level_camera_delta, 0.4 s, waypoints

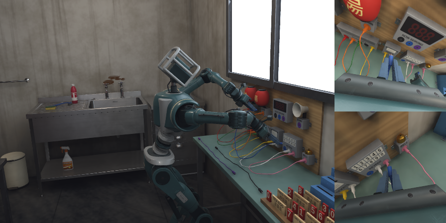R 597 569 1656, 75 66 -10, -22 9 -97, 12. L 512 419 1858, 73 67 15, 32 -14 -94, 12. Base. Camera 717, -1 22 98, 100 4 0

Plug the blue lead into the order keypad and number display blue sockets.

R520555565506467499489 L570520460496516496488 B500500500
